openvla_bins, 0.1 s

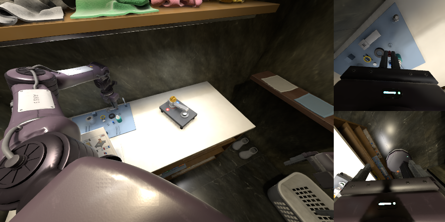R 409 219 329, 0 64 77, 3 77 -64, 110. L -368 -33 797, 0 65 76, 94 25 -22, 9. Base. Camera 687, 0 -64 -77

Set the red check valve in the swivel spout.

128 128 128 128 128 128 255 145 121 128 128 119 117 0 128 128 128
